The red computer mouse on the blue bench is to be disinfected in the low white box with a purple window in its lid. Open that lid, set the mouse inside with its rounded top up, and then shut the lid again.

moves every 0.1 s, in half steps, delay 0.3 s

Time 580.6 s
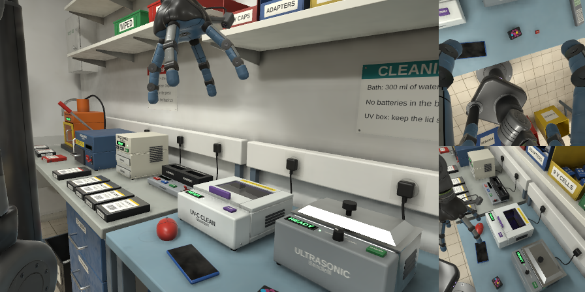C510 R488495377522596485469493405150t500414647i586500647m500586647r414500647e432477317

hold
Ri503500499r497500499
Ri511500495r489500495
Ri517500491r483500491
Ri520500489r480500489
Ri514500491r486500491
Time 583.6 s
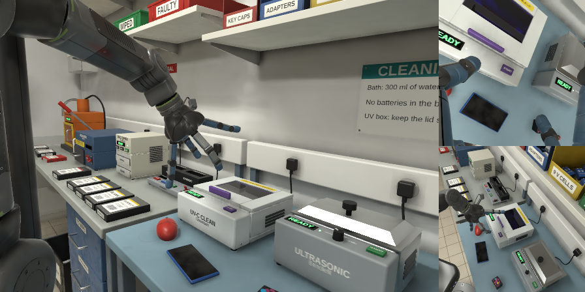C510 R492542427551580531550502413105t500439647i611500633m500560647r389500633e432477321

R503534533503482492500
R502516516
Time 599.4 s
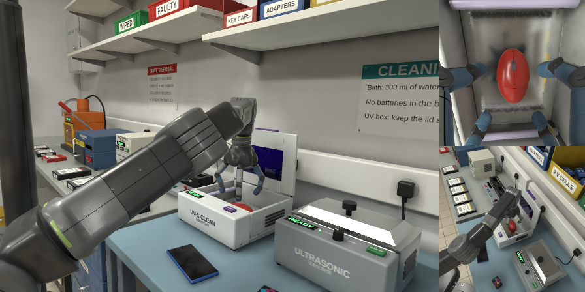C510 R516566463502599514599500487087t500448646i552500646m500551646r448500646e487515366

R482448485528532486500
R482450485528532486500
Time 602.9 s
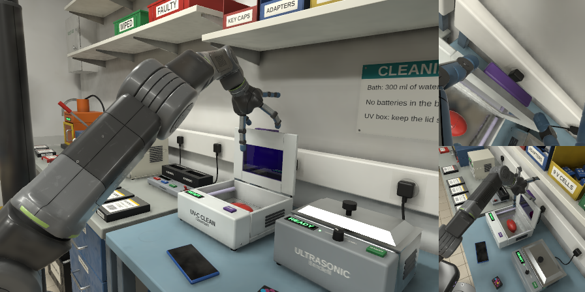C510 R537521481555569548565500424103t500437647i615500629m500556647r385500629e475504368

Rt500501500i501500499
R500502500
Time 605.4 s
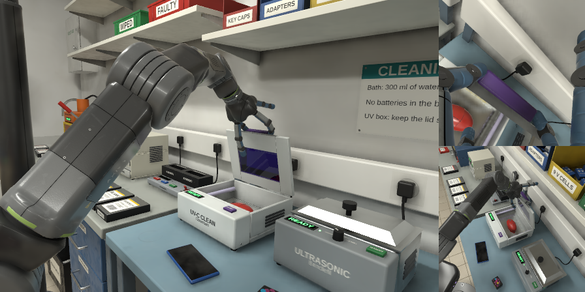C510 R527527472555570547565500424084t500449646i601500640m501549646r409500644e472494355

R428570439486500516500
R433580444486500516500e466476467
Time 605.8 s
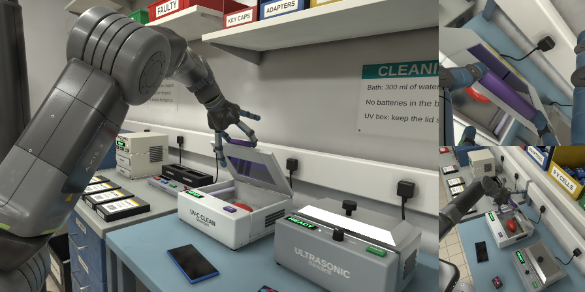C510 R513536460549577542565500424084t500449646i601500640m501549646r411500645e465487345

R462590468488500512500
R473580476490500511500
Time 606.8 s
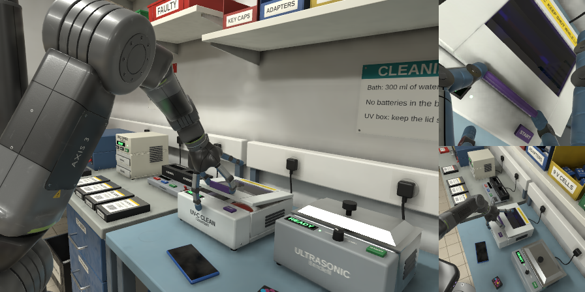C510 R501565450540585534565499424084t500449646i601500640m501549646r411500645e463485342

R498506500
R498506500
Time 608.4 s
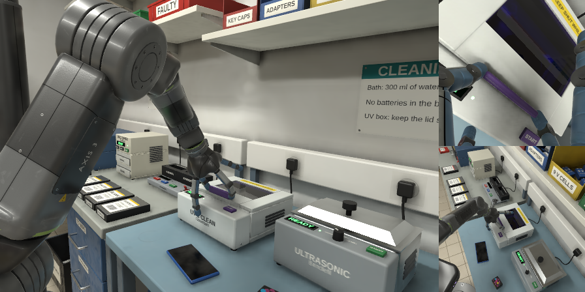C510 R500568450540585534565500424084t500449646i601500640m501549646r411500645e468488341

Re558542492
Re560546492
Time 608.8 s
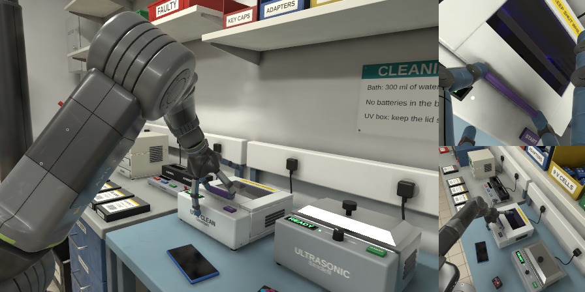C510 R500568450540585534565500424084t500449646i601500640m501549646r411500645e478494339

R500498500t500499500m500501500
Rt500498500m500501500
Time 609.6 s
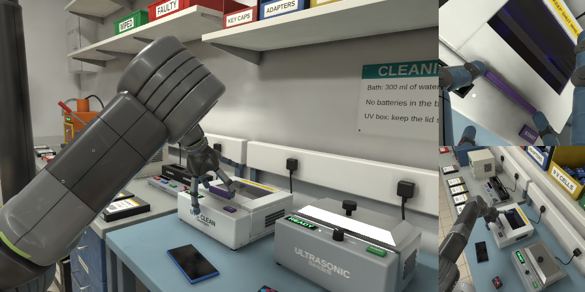C510 R499564449539585534565500424092t500445646i602500640m501553647r410500644e483498337

R455412461519500476500i504500496r488500492e449460430
R451414459522498473500i504500497r491500494e455470429
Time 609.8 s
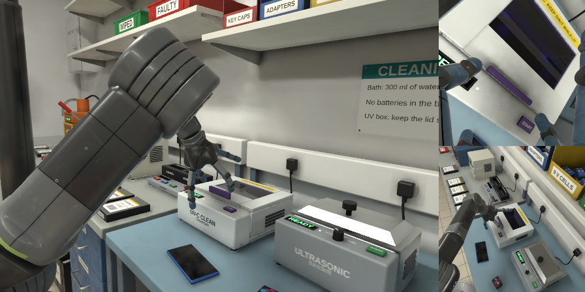C510 R497558447541584535565500424110t500436647i607500636m501562647r399500638e481496334

R455422461522498473500e477488436
R462434468519500476500i504500497r499500499e487496450
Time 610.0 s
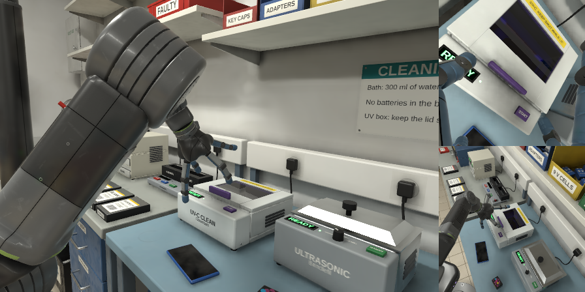C510 R493550444547579540565500424119t500432647i607500635m500567647r390500633e476492328

R473450476514500484500i504500497r498500498
R484472488i504500496
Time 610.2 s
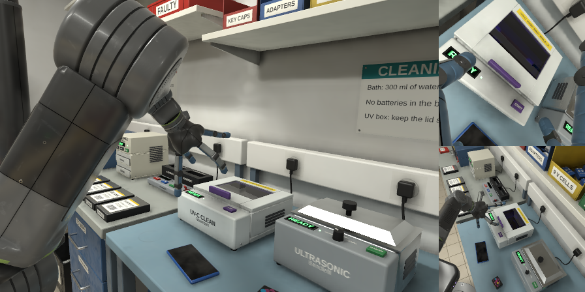C510 R489543440552572546566500425119t500432647i609500634m500568647r387500630e473490322

R493488495503500496500
R498498500i504500496
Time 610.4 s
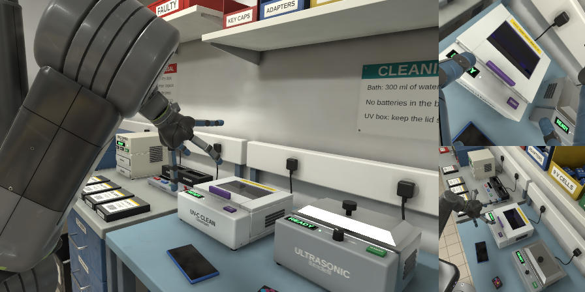C510 R487537438556566549566500425119t500432647i611500633m500568647r387500631e473490318

Ri503500498
hold
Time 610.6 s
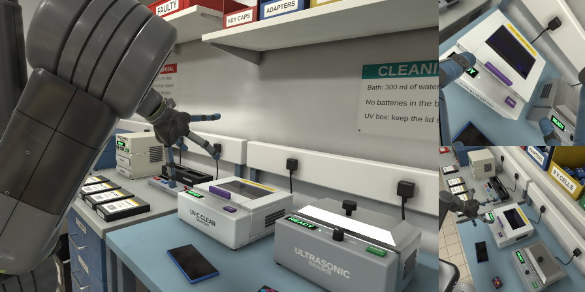C510 R486536437557565550566500425119t500432647i611500632m500568647r387500631e473490317

Ri504500496
Ri502500498
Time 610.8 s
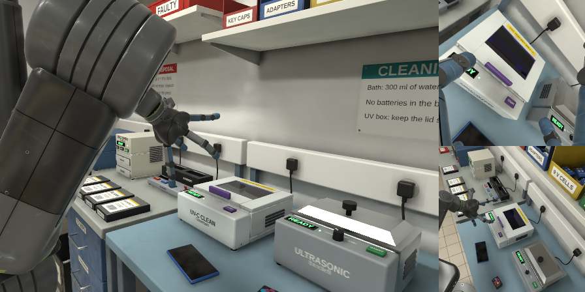C510 R486536437558565550566500425119t500432647i611500632m500568647r387500631e473490317

hold
hold
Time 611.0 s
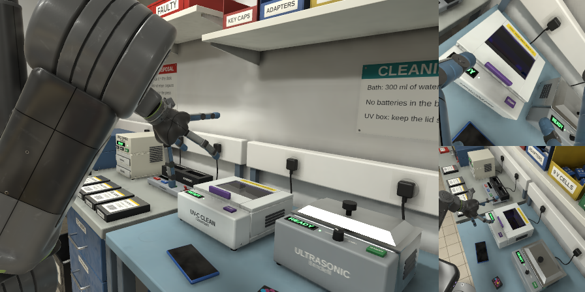C510 R486536437558565550566500425119t500432647i613500631m500568647r387500631e473490317

hold
hold
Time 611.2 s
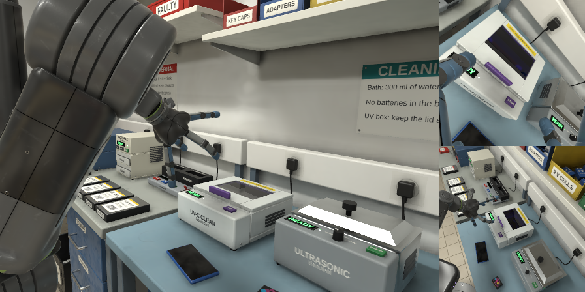C510 R486536437558565550566500425119t500432647i614500629m500568647r387500631e473490317

hold
hold
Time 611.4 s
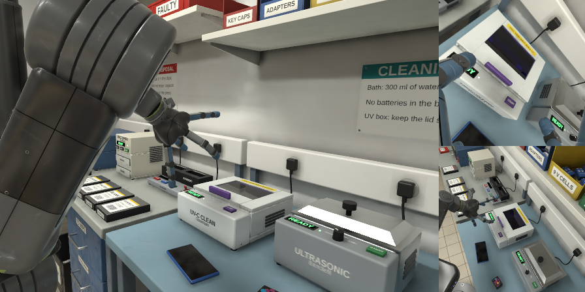C510 R486536437558565550566500425119t500432647i614500629m500568647r387500631e473490317

hold
hold
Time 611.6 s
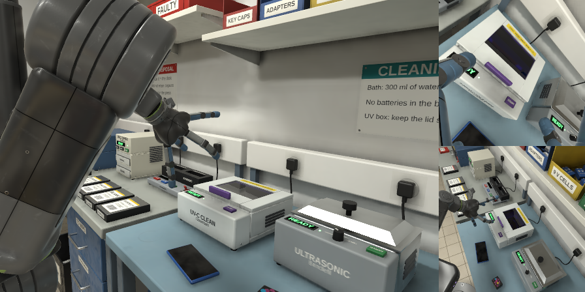C510 R486536437558565550566500425119t500432647i614500629m500568647r387500631e473490317

hold
hold
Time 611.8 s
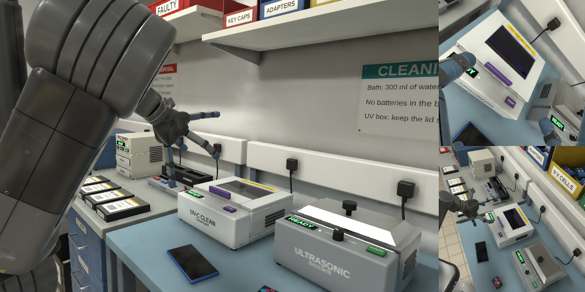C510 R486536437558565550566500425119t500432647i614500629m500568647r387500631e473490317

done
